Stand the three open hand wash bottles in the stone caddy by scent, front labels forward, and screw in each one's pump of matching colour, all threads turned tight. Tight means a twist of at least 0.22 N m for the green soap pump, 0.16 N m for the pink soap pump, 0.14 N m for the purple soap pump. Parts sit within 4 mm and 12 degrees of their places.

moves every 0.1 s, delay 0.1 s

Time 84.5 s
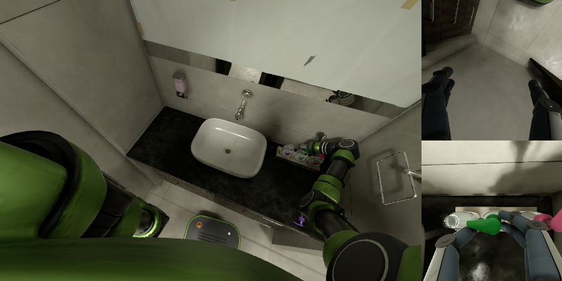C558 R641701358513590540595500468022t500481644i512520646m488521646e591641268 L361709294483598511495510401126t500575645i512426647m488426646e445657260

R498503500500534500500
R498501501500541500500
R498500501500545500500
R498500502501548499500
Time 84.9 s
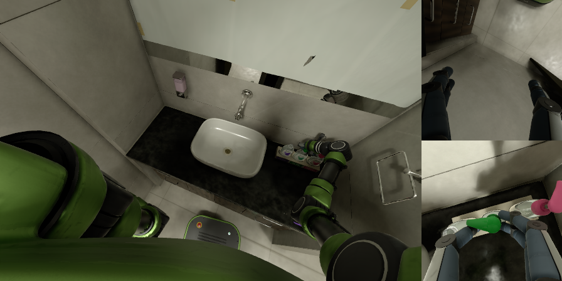C558 R641703358526591532578500438022t500481644i512520646m488520646e583646264 L361708295483598511495510401126t500575645i512426647m488426646e444657261

R499500502501550499500
R499500502501550499500
R499500502501549500500
R499500503501546500500
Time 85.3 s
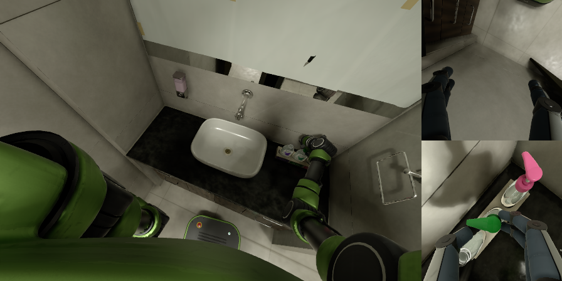C558 R641703358540591512530499405022t500481644i512520646m488520646e576649263 L361709295483598511495510401126t500575645i512426647m488426646e445657260

R500500503500542500500
R500500502500536499500
R500499501500524499500
hold
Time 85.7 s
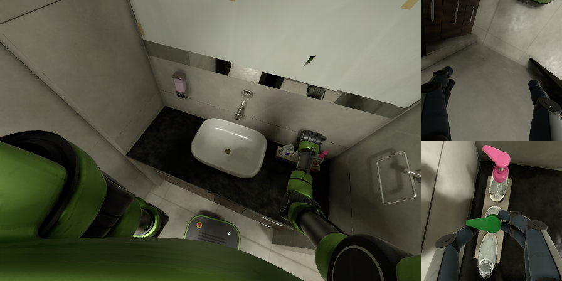C558 R641703359541591491479500402022t500481644i512520646m488520646e575646270 L361709295483598511495510401126t500575645i512426647m488426646e445657260

hold
R500500498
hold
hold
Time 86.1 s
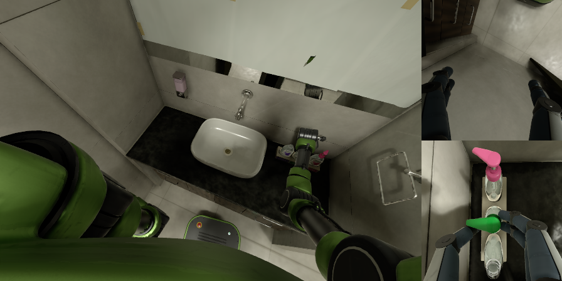C558 R641703359541590487469500405022t500481644i512520646m488520646e575645272 L361709294483598511495510401126t500575645i512426647m488426646e444656260

hold
hold
R501500498
hold
hold
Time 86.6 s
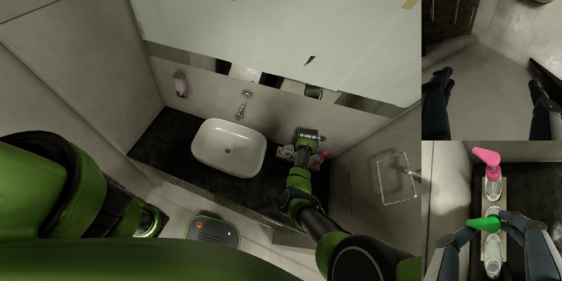C558 R641703359541590487469500405022t500481644i512520646m488520646e575645272 L361709294483598511495510401126t500575645i512426647m488426646e445657260

hold
R500500499500499500500t500504499i500495498m500495499
R500500499500496500500t500501500i500498500m500498500
R500500498499485502500t500499500i500501500m500501500
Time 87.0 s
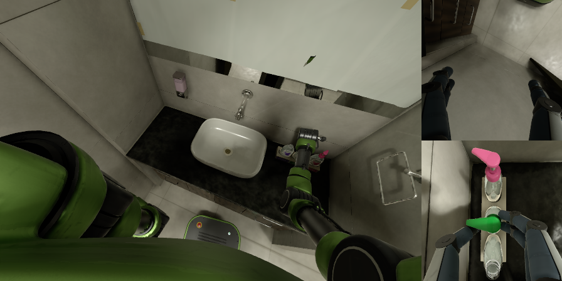C558 R641703359541590487470500405022t500481644i512520646m488520646e575645272 L361709294483598511495510401126t500575645i512426647m488426646e445657260

R500500497498472503500t500498500i500502500m500502500
R500500496498461504500t500497500i500503500m500504500
R500499497497455504500t500496500i500504500m500505500
R501499497496449504500t500494500i500505500
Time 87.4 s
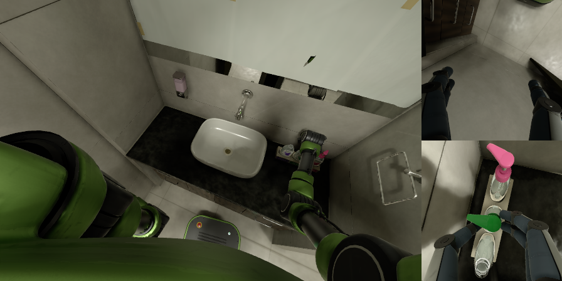C558 R641703358540591496497497400027t500478645i512522647m488522646e576647267 L361709294483598511495510401126t500575645i512426647m488426646e445656260

R501498498495445503500
R501498498495442502500t500497501
R501498499494440502500m500501500
R501499499493438500500
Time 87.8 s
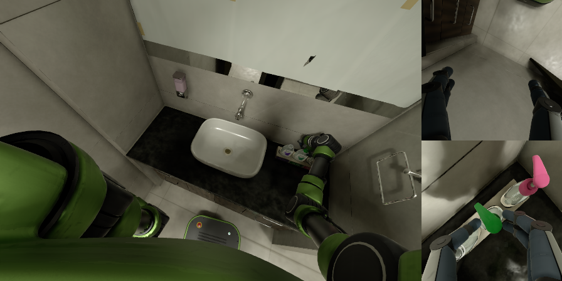C558 R641703358534593514557491418037t500473645i512527647m488526646e581646266 L361709295483598511495510401126t500575645i512426647m488426646e444657260

R502499499493438499500
R501499498494439498500
R501498497494442497500
R501498497495445496500
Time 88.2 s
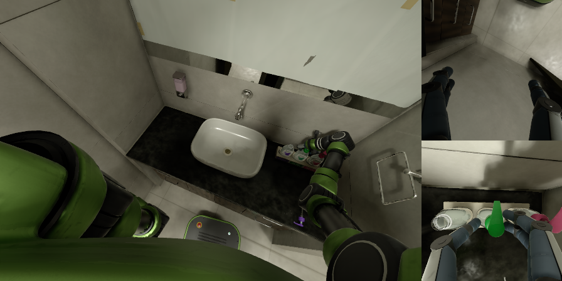C558 R641703358519595526597486479037t500472646i512527647m488527646e592637274 L361709294483598511495510401126t500575645i512426647m488426646e444657260

R501498498496448495500t500504500i500496500m500496500
R500499498497453496500t500505500i500495500
R500499498498459496500t500505500i500495500m500496500
R499499499499474497500t500505500i500495500m500496500
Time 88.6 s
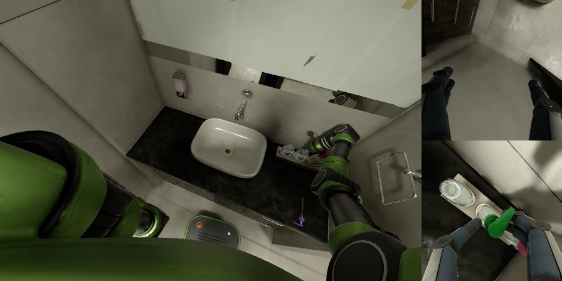C558 R642703357506595529589481542032t500475646i512524647m488524646e599626284 L361708294483598511495510401126t500575645i512426647m488426646e444657260

R499498499499491498500t500504500i500495500m500496500
R498499499500514499500t500501500i500499500m500501500
R498499499500532500500t500504498i500498499m500499499
R497499500500546500500t500507497i500496498m500496498
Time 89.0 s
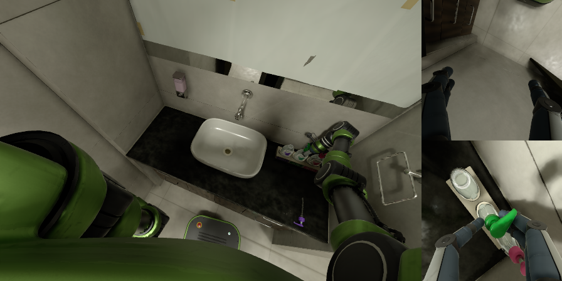C558 R641703357504596529580480557025t500478646i512520647m488521647e600623286 L361709294483598511495510401126t500575645i512426647m488426646e444656260

R497499500500553500500t500507497m500494498
R497499501500559500500t500504499i500498499m500495499
R497499502501564500500
R498499502501568500500
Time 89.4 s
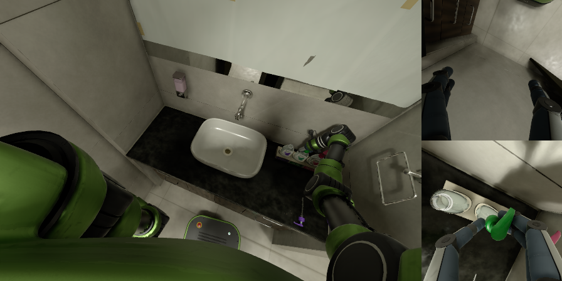C558 R641703357520596521598479502023t500481644i512519646m488522646e593633279 L361708294483598511495510401126t500575645i512426647m488426646e444656260

R498499502501569500500t500504499i500497500m500494499
R499499502501569500500
R500499502501568500500t500505498i500497499
R500499502501565500500t500507498i500496499m500494498
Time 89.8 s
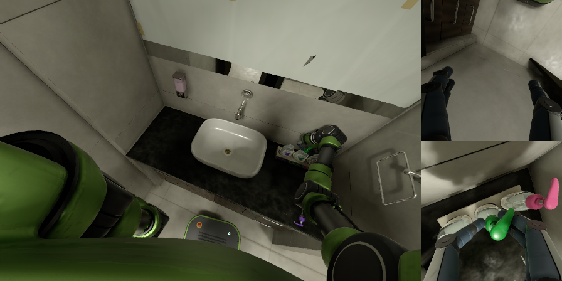C558 R641703358530596500567479429023t500480645i512519646m488521646e587639276 L361709294483598511495510401126t500575645i512426647m488426646e444657260

R501499502501561500500m500493498
R501499502501555500500
R501499501500547499500t500505499m500494499
R500499500500530499500t500502500i500499500m500498500
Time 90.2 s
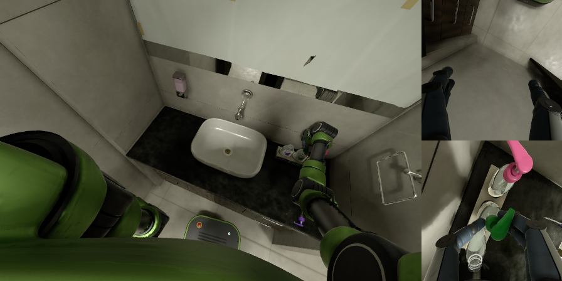C558 R642703358521596480501479402022t500481645i512519646m488521646e585638279 L361709294483598511495510401126t500575645i512426647m488426646e444657260

R499499499500511499500t500499500i500501500m500501500
R498500498500487500500t500498500i500502500m500502500
R498500497500469500500t500497500i500503500m500503500
R498500497500455500500t500496500i500504500m500504500
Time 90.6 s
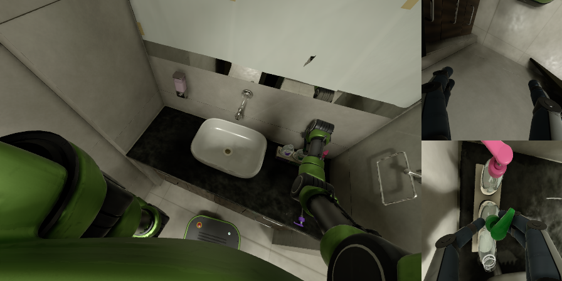C558 R642703359517595476480479404025t500479645i512520646m488523647e585636281 L361709294483598511495510401126t500575645i512426647m488426646e444656260

R498499497500446500500t500495500i500506500
R499499497501440501500t500495500
R499499496501436501500
R500499496501433501500
